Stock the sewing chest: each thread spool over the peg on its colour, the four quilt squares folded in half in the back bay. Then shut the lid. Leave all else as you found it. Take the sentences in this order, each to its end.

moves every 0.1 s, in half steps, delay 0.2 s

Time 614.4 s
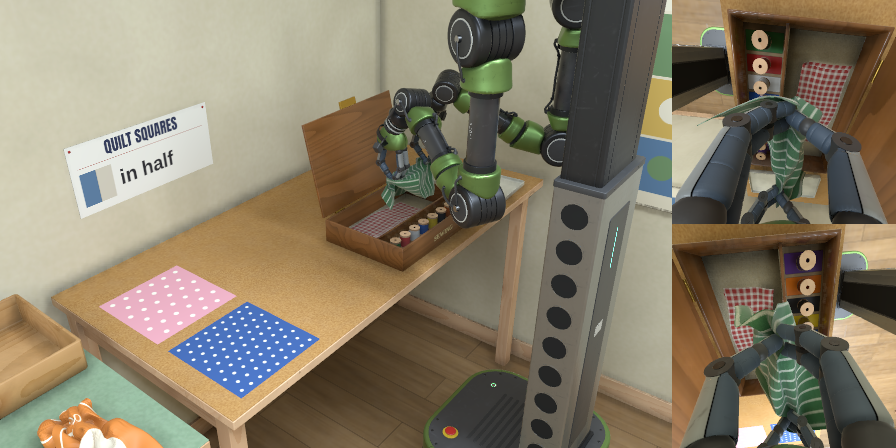C528 R561689695506600495576492435000t500490641i512501644m488501644e648670670 L534689664507600495424508565000t500511643i512503643m488500645e575670583

R552506456489500488500 L549508453489498488500
R552512456491500486500 L551512454489498488500
R549518460491500486500 L548518457489500488500
R535526472491500489500 L535526469491500489500
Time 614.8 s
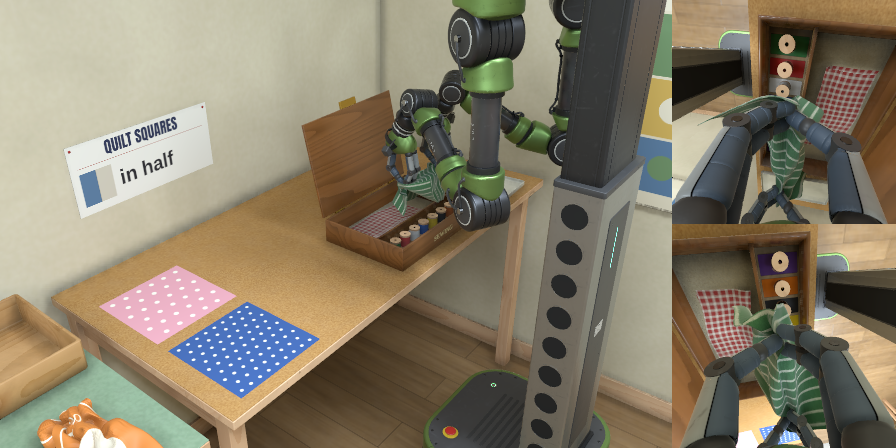C528 R568690689511599490575485436000t500490641i512501644m488501644e651670670 L541690658512599491425515564000t500511643i512503643m488500645e576670579

R520534486492500491500 L519534482492500491500
R505546497 L504546496493500493500
R495558506497500495500 L493556505
R488560513499500499500 L485562511
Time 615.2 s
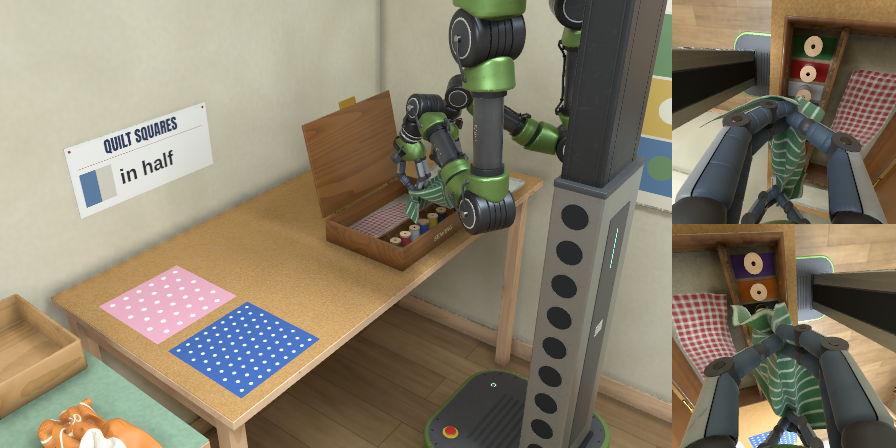C528 R574693684517597485574477437000t500490641i512501644m488501644e656670669 L547693652518597486426523563000t500511643i512503643m488500645e577669575

R483558517 L478560516501500501500
R477554523503500503500 L474554520504500504500
R472548526506500505500 L470548525505500507500
R468542530508500509500 L465542528506498508500
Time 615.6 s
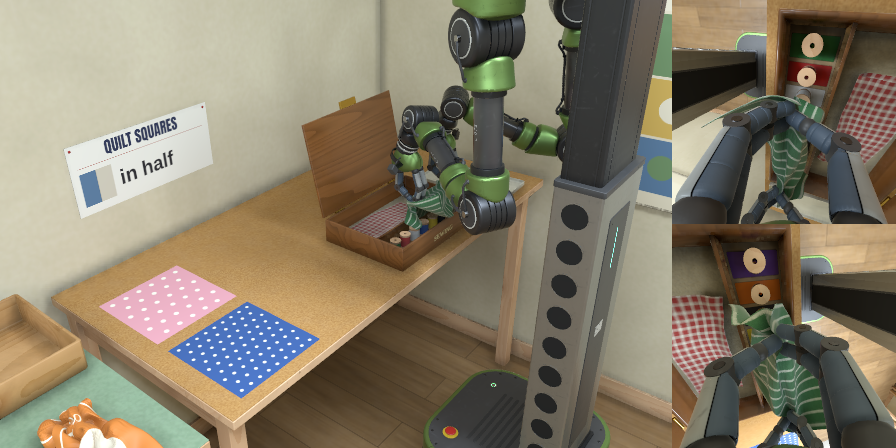C528 R573702685519597484574475438000t500490641i512500644m488501644e656669669 L546702654519597484426525563000t500511643i512503643m488500645e578669575

R464536532509500511500 L461536529508498509500
R461530535511500512500 L458530532511500512500
R458526538512500513500 L457526534511500515500
R458522538512502513500 L455524535511500515500
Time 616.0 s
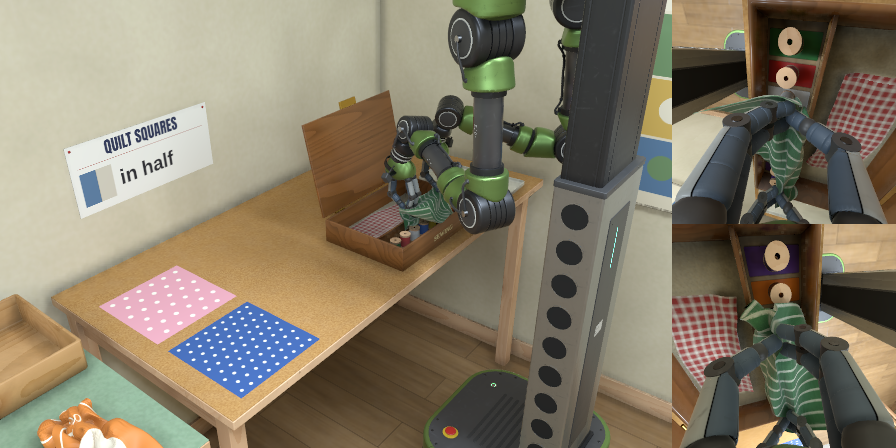C528 R568709689516598487575480437000t500490641i512500644m488501644e655670669 L540709658516598487425521563000t500511643i512503643m488500645e577669577

R458522538512502513500 L455522535511500515500
R458520538512500516500 L455520535514500515500
R457520540512500516500 L455520535514500515500
R456518538512500516500 L455520535512500516500
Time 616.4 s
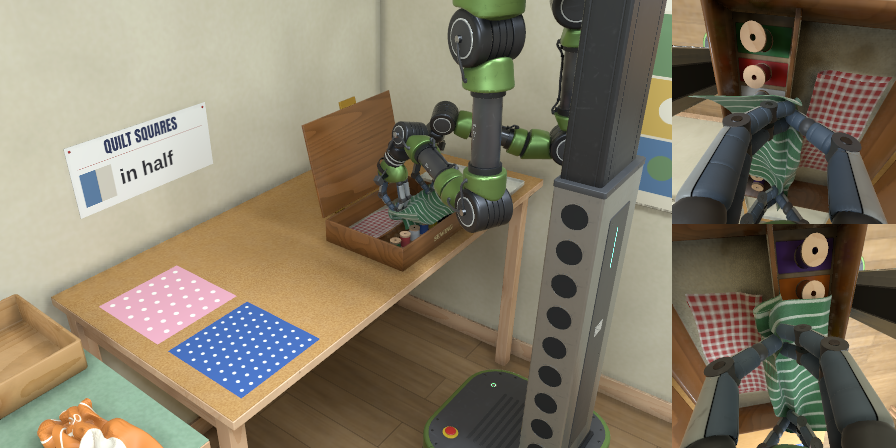C528 R561713695509599493576488436000t500490641i512501644m488501644e652670669 L533713664509599493424512564000t500511643i512503643m488500645e577670579

R457518537514500515500 L457520534512500516500
R464516532512500513500 L462516531511500515500
R472514526509500511500 L469512523509500511500
R483508517 L480508514
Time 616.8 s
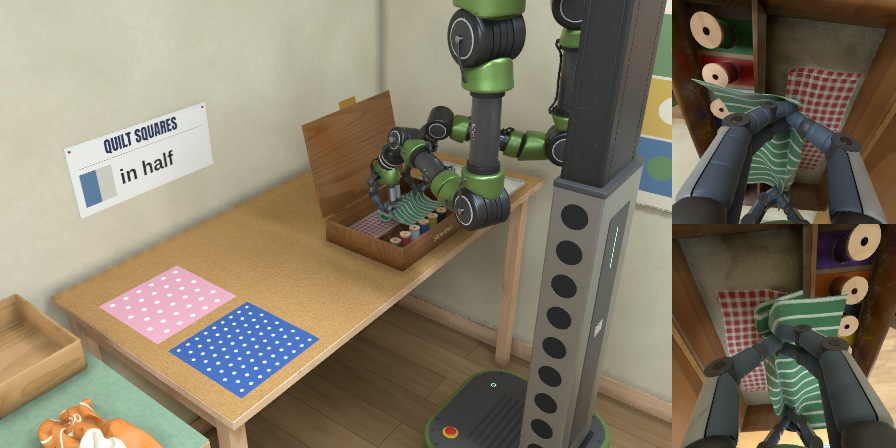C528 R553716701501600499576499436000t500490641i512501644m488501644e650670670 L526716670501600500424501565000t500511643i512503643m488500645e576670581

hold
L496502502
hold
hold
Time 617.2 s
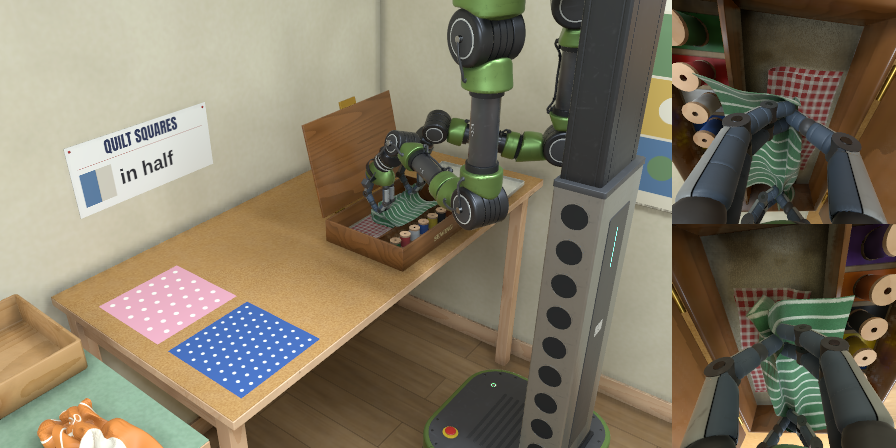C528 R549717705496600503577505436000t500490641i512501644m488501644e648670670 L522718673497600503424495565000t500511643i512503643m488500645e575670582

hold
R501502501
R498504506501500501500 L496502502501498501500
R492506509503500503500 L489506506502498504500
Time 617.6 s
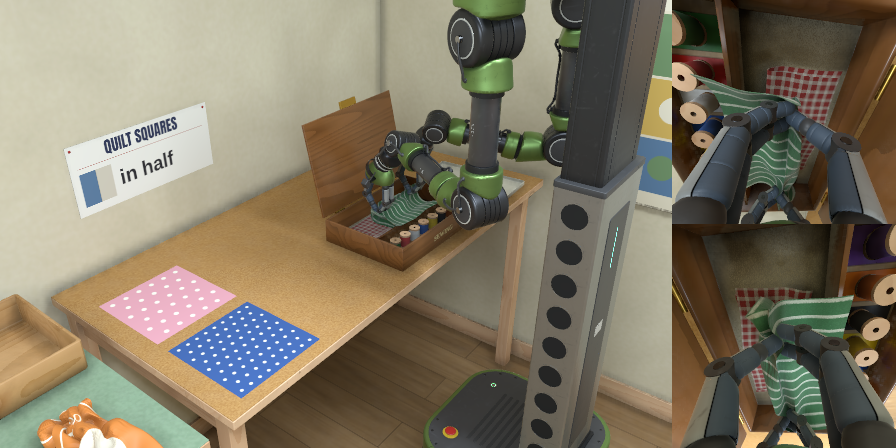C528 R549717705496600503576505436000t500490641i512501644m488501644e648670670 L522718673496600504424495565000t500511643i512503643m488500645e575670583

R487508515506500505500 L484510512505498507500
R481512518507502507500 L477512517506500508500
R479514521508502509500 L476516519508500509500
R477518523509500511500i500483490 L476518519508500509500
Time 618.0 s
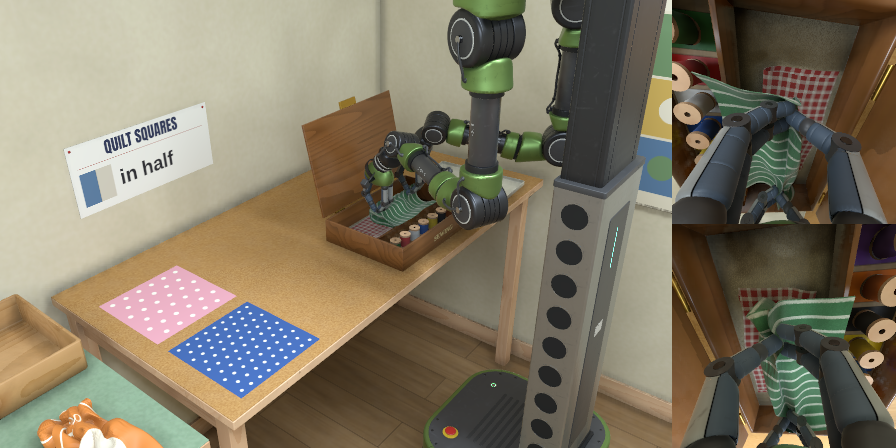C528 R548718706495600504577507436000t500490641i512501644m488501644e648670670 L521718675495600505424493564000t500511643i512503643m488500645e575670583

R479520521509500511500 L476520519508500509500
R478522518509500511500 L477520517509500511500
R480524520508500509500 L477524517509500511500
R480526520508500509500 L477526517508500509500
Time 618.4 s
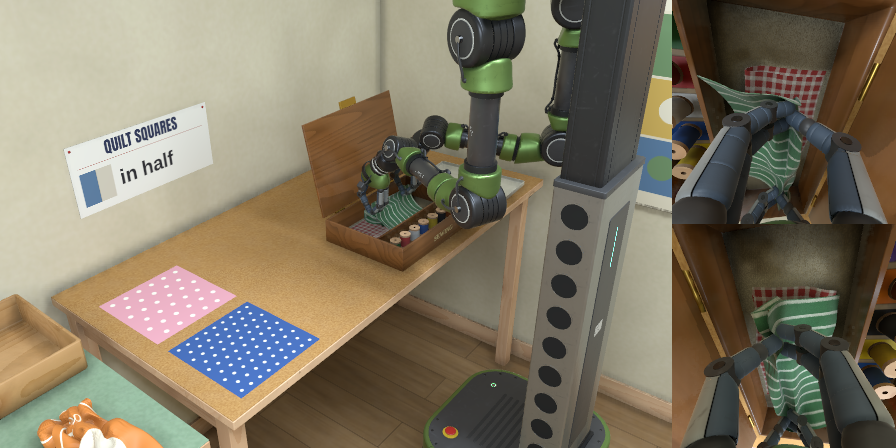C528 R544721709490599509576513436000t500490641i512501644m488501644e647670670 L517721678490599509424487564000t500511643i512503643m488500645e574670584

R480526520508500509500 L478528516508498509500
R483530517508500509500 L481530515508498509500
R485532514506500508500 L485534511506500508500
R492534509506500505500 L491534508505500507500
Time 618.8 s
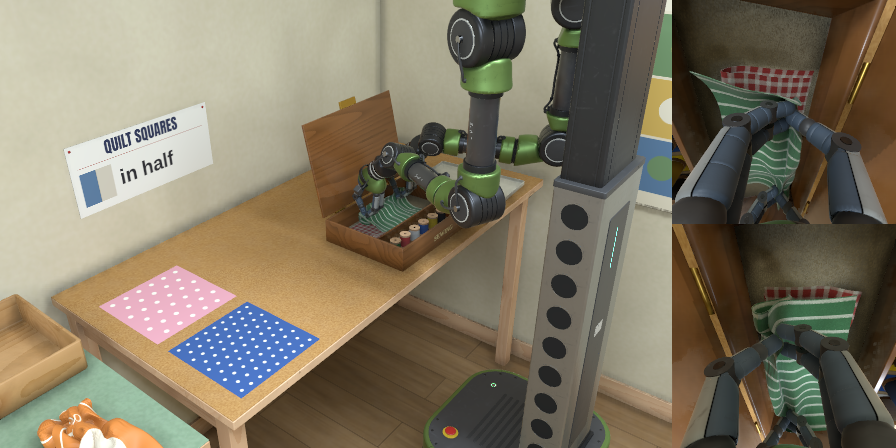C528 R541725712485598513575520437000t500490641i512501644m488501644e645670671 L513725681485598513425480563000t500511643i512503643m488500645e574670585

R495530506504500504500 L493530505503500505500
R497524503504500504500 L496524502
R500516503 L497518500503500503500
hold
